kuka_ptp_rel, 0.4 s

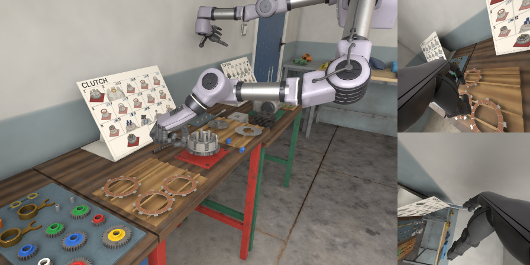R joints 71 -4 17 104 97 -152, 643 -365 338, -59 -67 -45, 68 -71 16, 96, tips 15 -12 123, 26 105 124, 5 106 125, -16 106 122, -40 102 103. L joints -7 43 90 14 -49 46, 460 587 135, 9 4 -99, -83 -55 -10, 12, tips 15 -27 109, 23 -65 110, 5 -44 74, -11 -40 66, -27 -38 59. Torso joints 599. Base. Camera 104 1197 492, 36 -84 -40, -92 -40 2

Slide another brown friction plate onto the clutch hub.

R: PTP_REL {A1 -0.15, A2 -0.03, A3 0.34, A4 -0.02, A5 0.06, A6 -0.17}
L: PTP_REL {A1 3.29, A2 -2.02, A3 -5.79, A4 5.59, A5 2.85, A6 -11.15}
L: GRIP(12.0)
SET_base({forward 0.1, left 0.3, turn_left 0.02})
